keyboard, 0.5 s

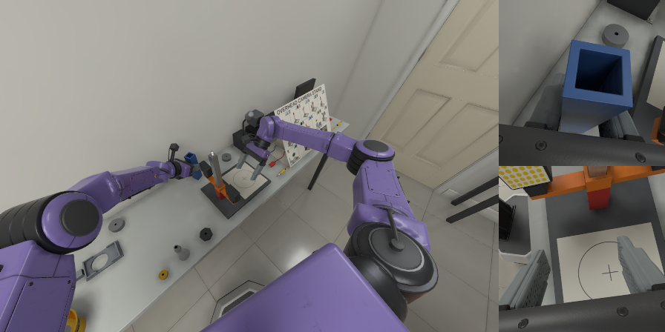R -12 545 446, -45 78 -44, -70 0 72, 78. L -250 581 516, 35 60 71, 90 0 -44, 38. Base. Camera 659, 0 75 66, 100 0 0

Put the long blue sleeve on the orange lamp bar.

L> r36 s1 x10
